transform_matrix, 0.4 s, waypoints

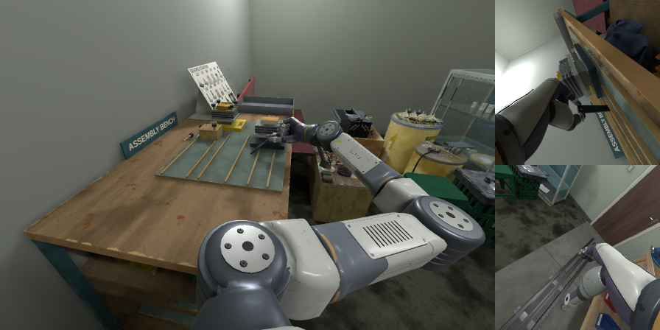R 625 1 110, 0 0 -100, 100 0 0, 96, tips 15 -12 123, 21 106 124, 4 106 125, -13 107 122, -28 104 102. L 234 767 84, -90 34 -27, -34 -94 -2, 4, tips 15 -33 124, 16 -60 125, 7 -45 63, -10 -43 56, -22 -41 51. Base. Head 83 31. Camera 61 89 391, 10 85 -52, 99 -12 0
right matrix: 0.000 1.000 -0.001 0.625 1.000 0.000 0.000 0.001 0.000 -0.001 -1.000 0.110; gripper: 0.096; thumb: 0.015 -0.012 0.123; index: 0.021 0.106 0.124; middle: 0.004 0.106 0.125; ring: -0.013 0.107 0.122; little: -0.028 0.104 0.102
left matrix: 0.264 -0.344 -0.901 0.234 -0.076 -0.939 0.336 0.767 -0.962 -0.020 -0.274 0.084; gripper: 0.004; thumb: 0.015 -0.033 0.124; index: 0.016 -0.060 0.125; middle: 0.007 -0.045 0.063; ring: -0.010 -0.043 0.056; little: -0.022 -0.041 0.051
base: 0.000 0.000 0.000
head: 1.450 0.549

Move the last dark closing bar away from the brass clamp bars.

left matrix: 0.264 -0.343 -0.902 0.263 -0.077 -0.939 0.334 0.757 -0.961 -0.019 -0.274 0.041; gripper: 0.000; thumb: 0.018 -0.060 0.113; index: 0.021 -0.035 0.114; ring: -0.010 -0.042 0.056; little: -0.021 -0.041 0.051
